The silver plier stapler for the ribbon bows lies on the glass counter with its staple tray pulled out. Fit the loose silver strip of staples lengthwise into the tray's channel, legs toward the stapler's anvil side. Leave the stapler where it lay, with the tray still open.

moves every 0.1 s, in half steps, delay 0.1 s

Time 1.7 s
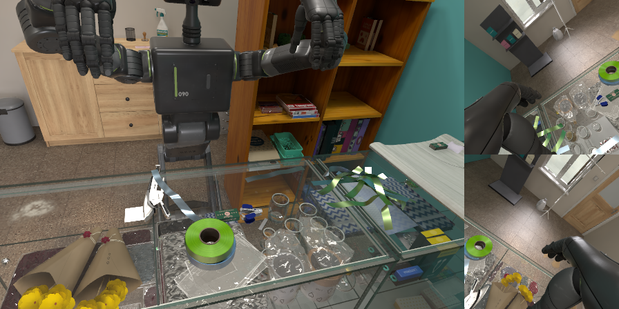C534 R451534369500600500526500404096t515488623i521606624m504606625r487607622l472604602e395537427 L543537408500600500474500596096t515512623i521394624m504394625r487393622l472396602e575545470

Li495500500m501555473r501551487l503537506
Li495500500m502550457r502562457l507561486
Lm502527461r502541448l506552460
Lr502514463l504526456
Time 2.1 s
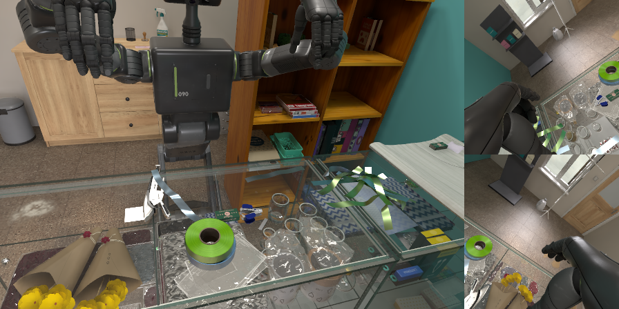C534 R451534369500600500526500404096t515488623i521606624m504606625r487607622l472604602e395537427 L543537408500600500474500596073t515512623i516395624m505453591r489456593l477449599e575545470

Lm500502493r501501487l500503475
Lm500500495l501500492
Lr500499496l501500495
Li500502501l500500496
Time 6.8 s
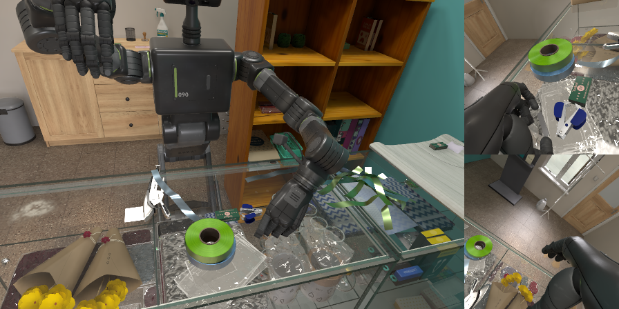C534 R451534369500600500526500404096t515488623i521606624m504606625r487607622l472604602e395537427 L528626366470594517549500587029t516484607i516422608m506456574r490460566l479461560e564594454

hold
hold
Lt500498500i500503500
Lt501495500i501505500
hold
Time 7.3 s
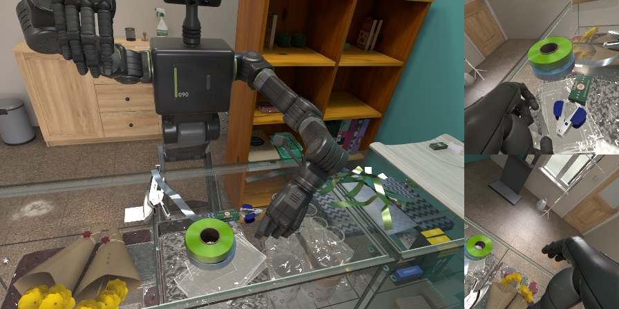C534 R451534369500600500526500404096t515488623i521606624m504606625r487607622l472604602e395537427 L528626366470594517549500587026t516482607i516425608m506456574r490460566l479461560e563594454

Lt500495500i500505500
Li500504500
Lt499501500i500501500
Lt499500499i500502499m500500499r500500499l500500499
Lt500498499i501503499m500500497r500500497l500500497
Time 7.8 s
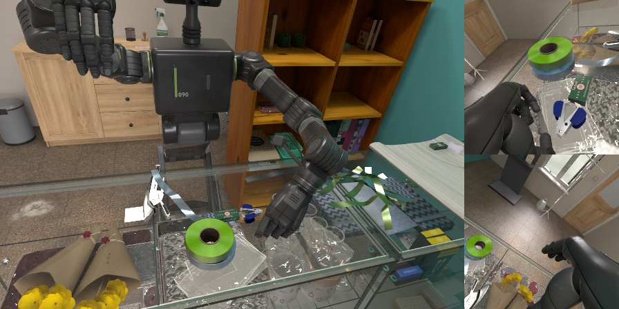C534 R451534369500600500526500404096t515488623i521606624m504606625r487607622l472604602e395537427 L528626366470594517549500587022t517479607i517428608m506456574r490460566l479461560e563594454

Ll501500497
Lt500496499i500504499m500500497r500500497
Li500505499m500500497r500500497l501499497
Lm500500497
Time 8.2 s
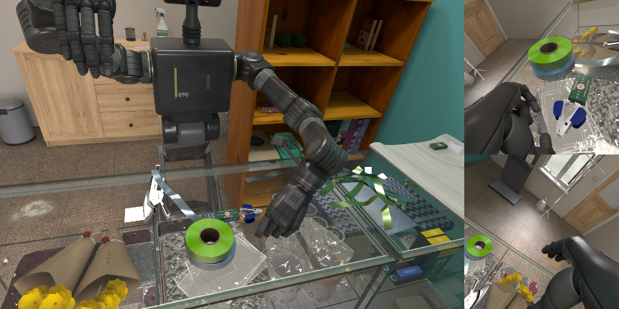C534 R451534369500600500526500404096t515488623i521606624m504606625r487607622l472604602e395537427 L528626366470594517549500587022t517479606i517428607m506456571r490460563l479461557e563594454

Lt500497499m500500497r500500497l500500498
Lm500500497r500500497l500500498
L500494503
L500484503m500500497r499499498l500499499
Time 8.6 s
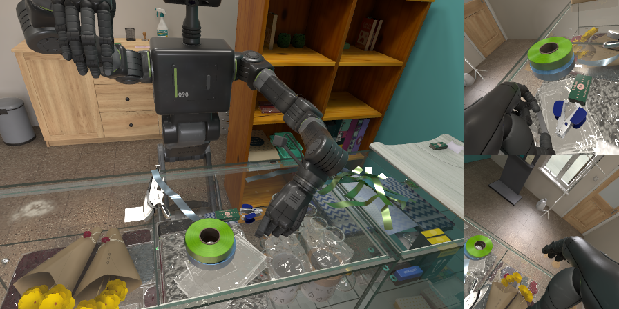C534 R451534369500600500526500404096t515488623i521606624m504606625r487607622l472604602e395537427 L528626366470594517549500587022t517479606i517428607m506456567r491460559l479460554e563594454

L499470504498500499500i501504499m500499498l500499499
L496460507495498496500t500498499i501503499m500499500r499498500l500499500
L488460514494496489500m500500502r500499501l500500501
L479466524490492481500i500503499r500500502
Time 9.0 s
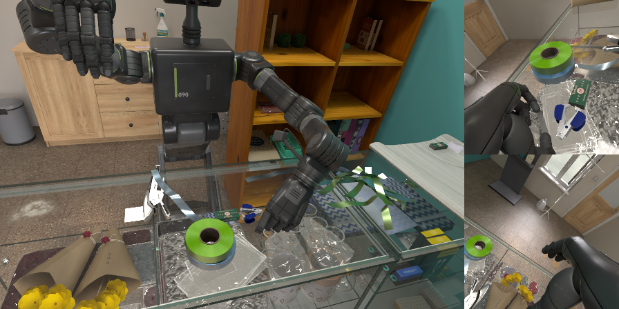C534 R451534369500600500526500404096t515488623i521606624m504606625r487607622l472604602e395537427 L528621367472595515548500588022t517479606i517428608m506455565r490458558l478459553e566592455

L467472535485490471500m500501502l501501501
L459476544482486463500
L452478549480484456500i501504499
L446484554479484450500
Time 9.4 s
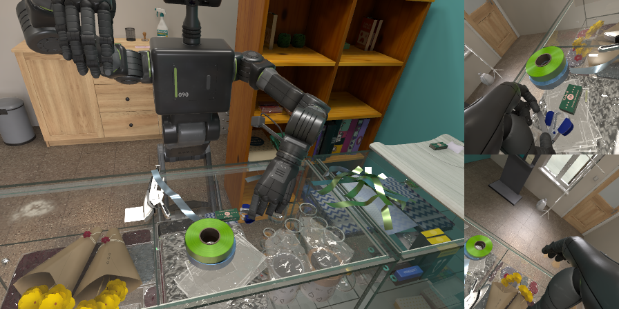C534 R451534369500600500526500404096t515488623i521606624m504606625r487607622l472604602e395537427 L522616373492600504541500591021t517479606i517428608m506456567r490459560l479460554e572590459

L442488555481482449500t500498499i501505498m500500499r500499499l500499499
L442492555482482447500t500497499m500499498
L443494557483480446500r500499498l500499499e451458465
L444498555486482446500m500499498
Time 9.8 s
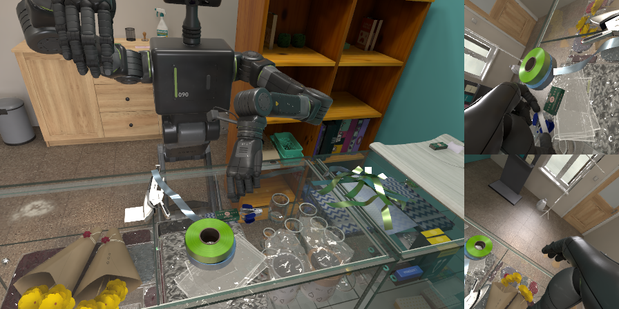C534 R451534369500600500526500404096t515488623i521606624m504606625r487607622l472604602e395537427 L512615383527596491529500596021t517479606i517428608m506456566r490458559l478459553e567583455

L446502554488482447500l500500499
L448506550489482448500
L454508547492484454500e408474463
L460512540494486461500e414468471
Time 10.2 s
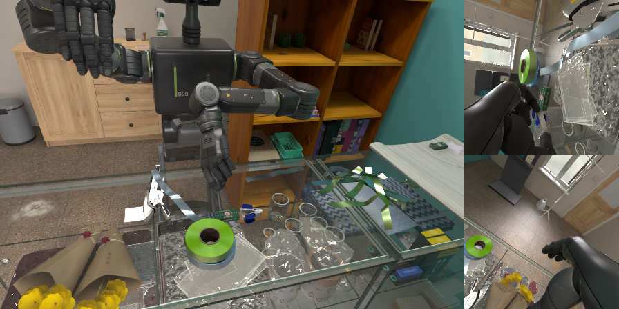C534 R451534369500600500526500404096t515488623i521606624m504606625r487607622l472604602e395537427 L503615393560579489517501599022t517479607i517429608m506455565r490458558l478459552e551577447

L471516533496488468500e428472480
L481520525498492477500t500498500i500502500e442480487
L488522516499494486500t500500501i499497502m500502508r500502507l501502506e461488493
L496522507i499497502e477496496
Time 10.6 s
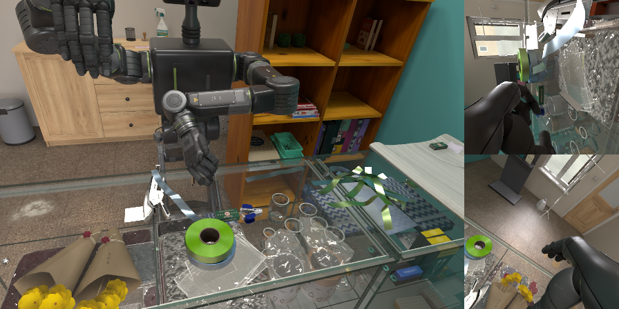C534 R451534369501600500526500404096t515488623i521606624m504606625r487607622l472604602e396536427 L498618398575565492510500599015t517475606i518434606m506455565r490458558l478459553e539573444

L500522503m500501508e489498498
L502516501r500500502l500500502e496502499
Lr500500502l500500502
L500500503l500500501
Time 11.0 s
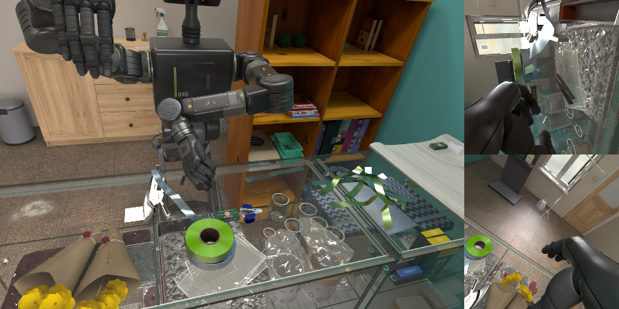C534 R451534369500600500526500404096t515488623i521606624m504606625r487607622l472604602e395537427 L498622399576564493509500600017t517476606i517431608m506457574r490460565l479461559e538573444

hold
L500494503t499504500i499496500
L503480503t498508501i499492500
L502468501500500503500
L497468503499500510500e507472504
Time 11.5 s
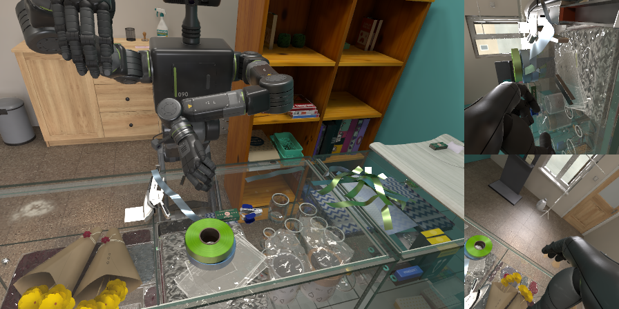C534 R451534369501600500526500404096t515488623i521606624m504606625r487607622l472604602e395537427 L497620399576564493509500600025t516481607i516425608m506457574r490460566l479461560e539572444

L493476505501500520500t500502500e513466506
L491482508502500531500e528480508
L488486508504500541500e537502509
L482490508505500549500
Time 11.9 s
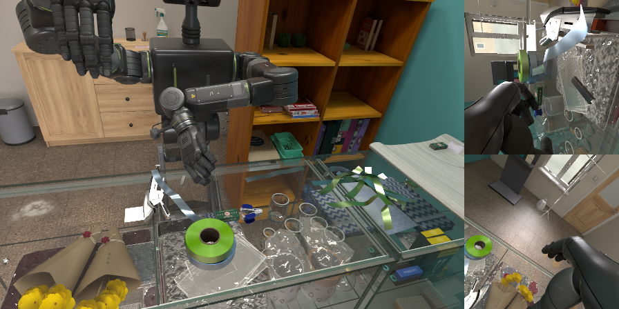C534 R451534369501600500526500404096t515488623i521606624m504606625r487607622l472604602e396537427 L495616399565575493509501600029t516484607i516423608m506457574r490460566l479461560e544568445

L479492509505500555500
L478496510506498558500
L478496510506498561500
L478498510506500561500
